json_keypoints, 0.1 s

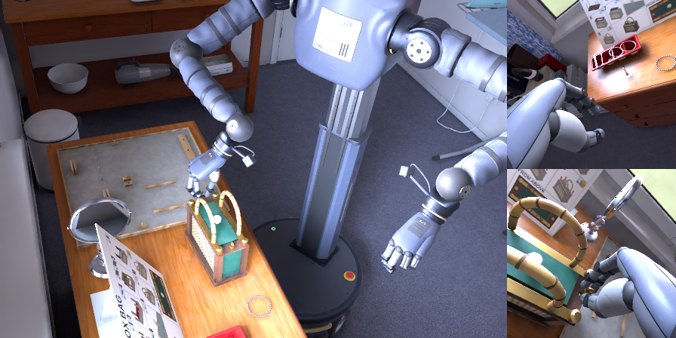R 500 -121 155, 0 0 -100, 90 -44 0, 5, tips 15 36 125, 24 56 126, 6 57 126, -10 42 56, -22 42 51. L 461 420 272, 0 0 -100, -98 17 0, 21, tips 15 -29 125, 24 -65 125, 6 -65 125, -10 -40 66, -21 -39 59. Base. Camera 1312 550 1202, -63 -40 -67, -60 79 9
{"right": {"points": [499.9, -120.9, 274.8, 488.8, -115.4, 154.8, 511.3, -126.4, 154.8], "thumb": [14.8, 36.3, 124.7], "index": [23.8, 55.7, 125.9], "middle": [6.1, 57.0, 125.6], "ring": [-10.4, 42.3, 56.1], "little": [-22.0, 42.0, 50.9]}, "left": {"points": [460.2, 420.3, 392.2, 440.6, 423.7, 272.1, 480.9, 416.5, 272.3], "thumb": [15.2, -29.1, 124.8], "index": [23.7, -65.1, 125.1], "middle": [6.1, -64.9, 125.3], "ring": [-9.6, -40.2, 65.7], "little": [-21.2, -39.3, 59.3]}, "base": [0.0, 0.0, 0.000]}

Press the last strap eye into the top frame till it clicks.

{"right": {"points": [499.8, -118.4, 271.0, 491.7, -113.8, 151.0, 509.6, -122.8, 151.1], "thumb": [15.8, 46.6, 121.5], "index": [23.2, 50.9, 124.5], "middle": [6.4, 52.3, 123.6], "ring": [-10.6, 42.5, 56.0], "little": [-21.6, 42.1, 50.7]}, "left": {"points": [460.2, 420.2, 392.3, 440.4, 423.6, 272.2, 481.0, 416.4, 272.4], "thumb": [15.1, -29.2, 124.8], "index": [23.7, -64.9, 125.1], "ring": [-9.7, -40.2, 65.3], "little": [-21.0, -39.4, 59.3]}}
